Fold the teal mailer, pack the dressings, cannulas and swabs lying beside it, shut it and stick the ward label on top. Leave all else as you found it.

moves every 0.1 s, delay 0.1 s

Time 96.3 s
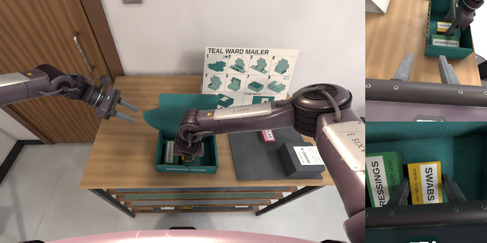C553 R506671329501596529600500497054e571569301 L456631349577564498497500400044e388547279 E500553

R501497499
R501484499
R501470498
R503457494e505477502
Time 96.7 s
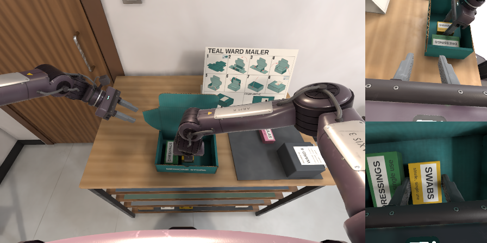C554 R506668328501596529600500497054e572568302 L456631349577564498497500400044e388547279 E500553

R507451491500500499509e508474501
R520461491e520478497
R536475492e532476492
R551487495e543477485
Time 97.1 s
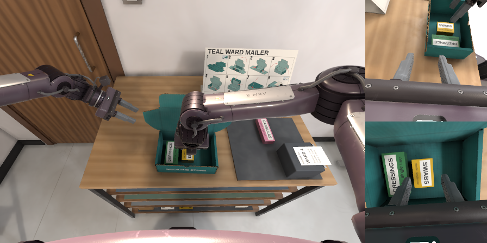C553 R510650326501595530600499497054e579558302 L456631349577564498497500400044e389548279 E500553

R559495496e551486476
R562498496e556497468 Le503503502
R563499496
R561499498500500500500
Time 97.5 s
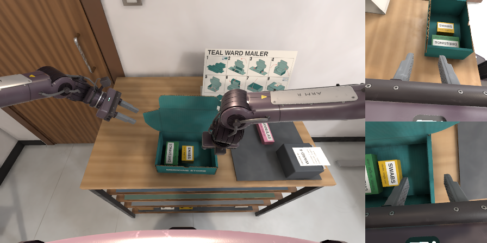C553 R534647324501596530600500497063e600552291 L456632349577564498497500400044e388548279 E500553

R558497503
R556499513
R552500525
R549500533
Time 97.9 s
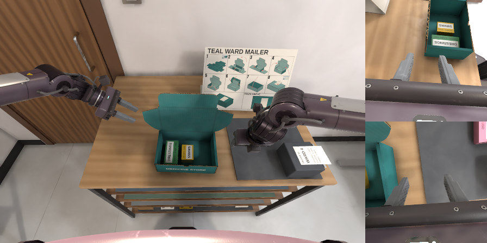C553 R560646327501596530600500497063e619551272 L456631349577564498497500400044e388548279 E500553

R547500537500499500500e503496495
R546499538
R545499537
R540504532
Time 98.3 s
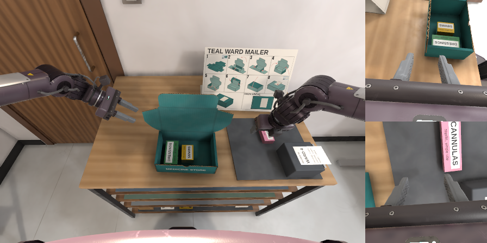C553 R582646343501596529600500498063e622550267 L456631349577564498497500400044e388548279 E500553

R533509526501499500500
R521519516
R509527506
R502518501
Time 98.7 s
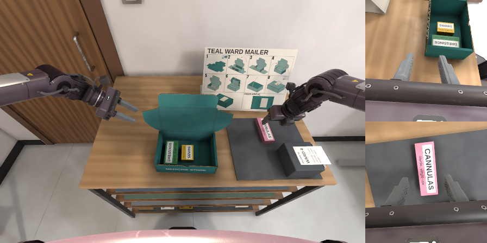C553 R596652355500596529600500499063e620553270 L456631349577564498497500400044e387548279 E500553

R500505499
hold
hold
hold
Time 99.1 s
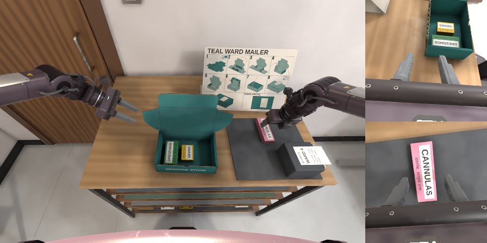C553 R597656355500595530600500499063e619555272 L456631349577564498497500400044e388548279 E500553

hold
R499499500
hold
R499499499
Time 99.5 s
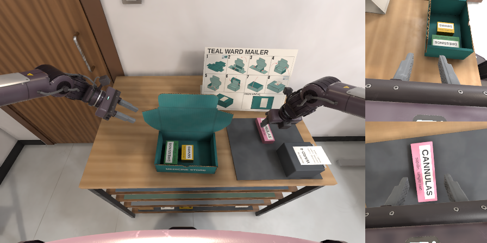C553 R597656356500595530600500499063e619555272 L456631349577564498497500400044e388548279 E500553

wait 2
R498512498500498500500
R497525498499497499500
R499529498499498499500
R499526499500499500475
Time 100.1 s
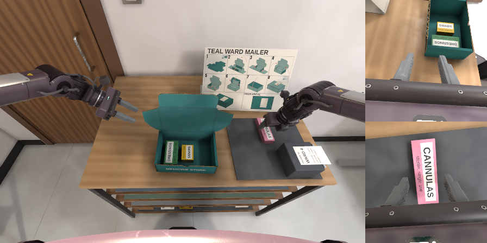C553 R596662356500596529600499501063e617557274 L456631349577564498497500400044e388548279 E500553

R500516498
R500504498
hold
hold
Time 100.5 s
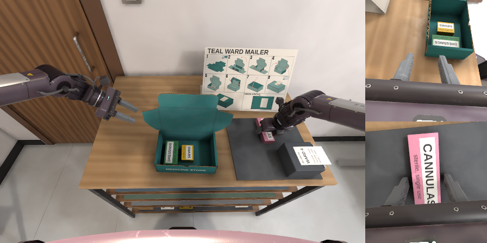C554 R596670355500596529600500502059e615560275 L456631349577564498497500400044e388548278 E500553

hold
R500497500
R500484500500500500493
R499468499e504486497
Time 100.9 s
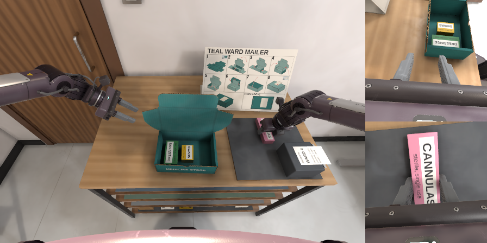C553 R596669355500596529600499502044e615560276 L456631349577564498497500400044e388548279 E500553

R498456496e507480492
R495453493e508482490
R484463486e506487491 Le503499504
R474477476500501500500
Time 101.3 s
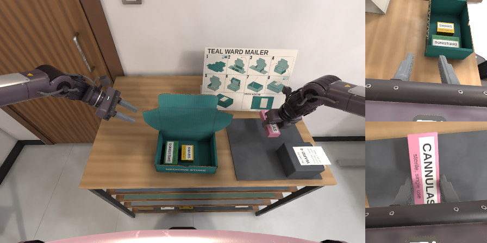C553 R595653354500596529600500502044e619553271 L456631349577564498497500400044e388548279 E500553

R465488468500502500500
R459496463500502500500
R456499460500502500500
R455500460
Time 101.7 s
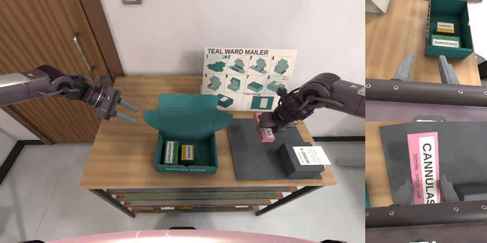C553 R583646344500596529600499500044e622551266 L456631349577564498497499400044e388547279 E500553

R455500462499501500500e491499515
R454501467499502500500e485499524
R451502479e476500534 Le502503502
R447504491e466503543
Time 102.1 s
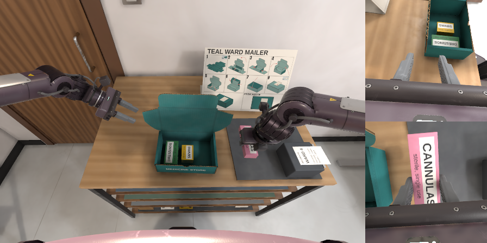C553 R563647327501596529600499498044e619552271 L456632349577564498497500400044e388547279 E500553

R445504501e457504545
R443504506e451505543
R443505507e447506537
R447504506
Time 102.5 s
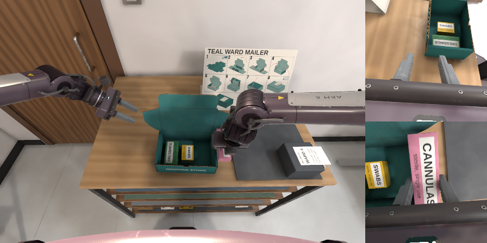C553 R536649325502596529600499497044e601553290 L456632349577564498497500400044e388548279 E500553

R468501503
R490499500
R502499499
hold
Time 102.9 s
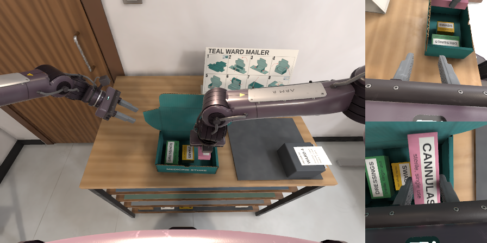C554 R522650327502596529600499497044e588554298 L456631349577564498497500400044e389547278 E500553

hold
hold
R501500499
hold
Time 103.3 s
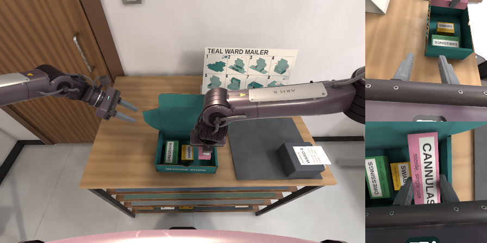C553 R521650327501596529600499497044e588554298 L456631349577564498497500400044e388548279 E500553

hold
hold
R501520499
R500540499
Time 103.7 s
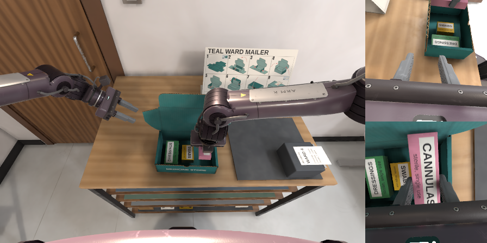C553 R522650327502596529600499497044e588554298 L456631349577564498497500400044e388548279 E500553

R500542499
R500535499
R499525499
R499516499501500501510
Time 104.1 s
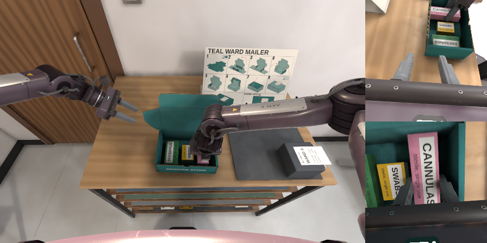C554 R521667327502596528600499497044e585564298 L456631349577564498497500400044e388548279 E500553

R499507498501500501505
hold
hold
hold
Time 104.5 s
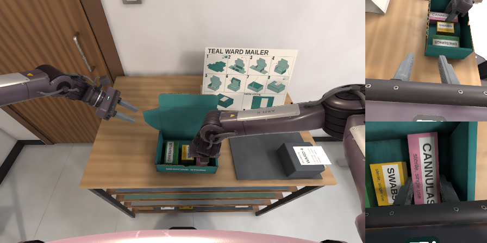C553 R521671327501596529600500497044e584567298 L456631349577564498497500400044e388548279 E500553

hold
R501497499
R502484499
R503469499e504481501
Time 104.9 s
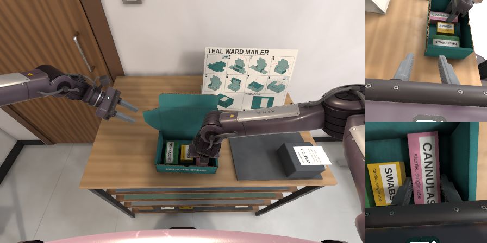C553 R521671327501596529600500497049e585567298 L456631349577564498497500400044e388548279 E500553

R504457499500499500500
R507452500499497501500
R519459501498490503500
R533468502498482506495
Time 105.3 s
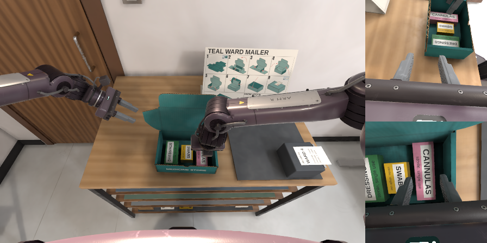C553 R522654327500596529600501499049e590557297 L456631349577564498497500400044e388548279 E500553

R542477503499475508500
R545483503502472509500
R537487505507472510500
R528488506512472511500
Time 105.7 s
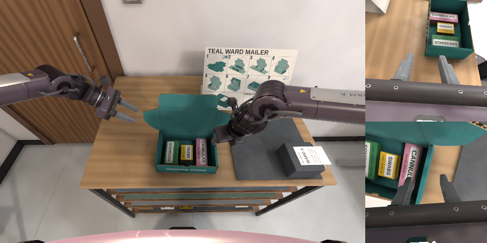C553 R539643329480595525594511533044e614551278 L456631349577564498497500400044e388548279 E500553

R521488507516473511500
R517488507518474511500
R517488507518474511500
R517489507518474511500
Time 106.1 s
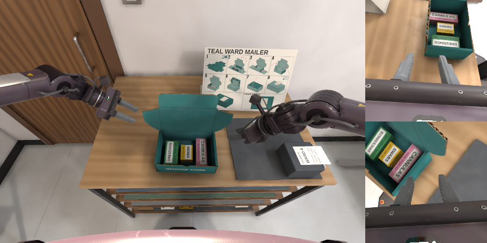C553 R549638332453583531569513571044e627553257 L456631349577564498497500400044e388548279 E500553

R514489511516473511500
R510490516512471509500e493497522
R503492523506468505500e480492550
R498493528502469502500e469491564
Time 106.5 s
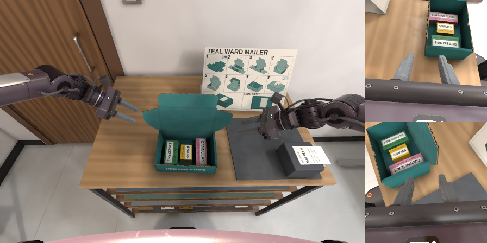C553 R555633338429566523533502595044e627554255 L455631349577564498497500400044e387548280 E500553

R496495519501481501500e476493544
Re490498515
R500497496
hold
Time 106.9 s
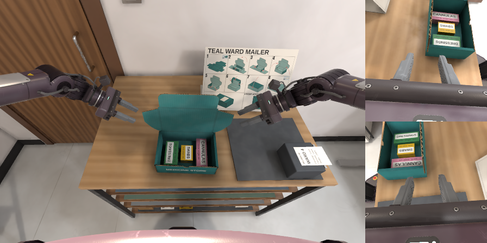C554 R555632345424564502503500600044e620551270 L456632349577564498497499400044e388547277 E500553

R501499498500500500500
hold
R491502501 L507503501
R477505500 L521505498500501500500
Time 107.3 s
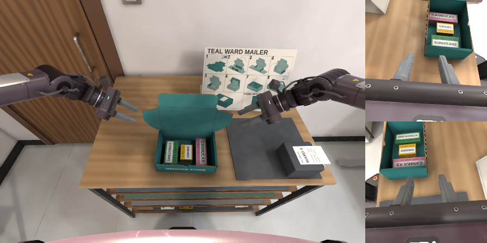C553 R555631346424564503503500600044e619551272 L455631349577564498497500400044e388548279 E500553

R469506499 L530507496
R467507498 L533507496
R474505498 L525505497501500500500
R488502498 L511502498
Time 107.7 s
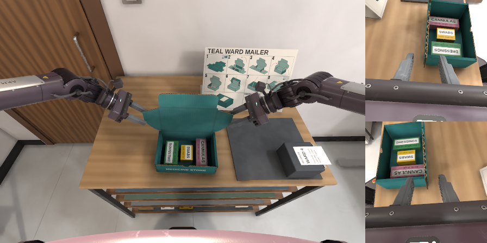C553 R543634346424565502503500600044e617553275 L467634348576564497496499400044e391550282 E500553

hold
hold
R500499499500500500460 L500499499500500500460
R500499499500500500460 L500499499500500500460
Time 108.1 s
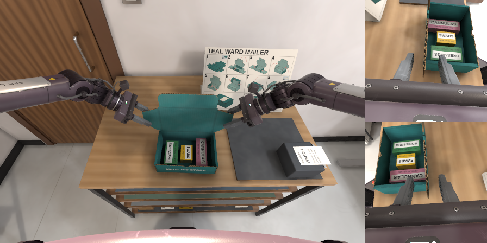C553 R540635345424565502503500600044e616554275 L470635348576564497496500400044e392551283 E500553

R500499499500500500460 L500499499500500500460
hold
L499499499500500500465
R500499498500500500471
